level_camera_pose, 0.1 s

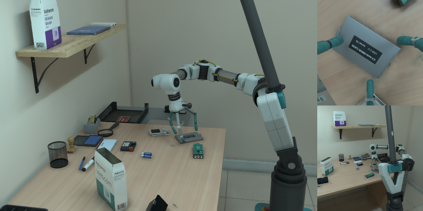R 114 791 1796, 24 97 8, -92 25 -31, 112, tips 0 -62 199, 54 31 199, -54 31 199. Base. Camera 825, -1 33 94, 100 3 0
R528698699524597508408525469112t500500500i500500500m500500500 B500500500

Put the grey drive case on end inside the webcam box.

R527701699524597508408526469112
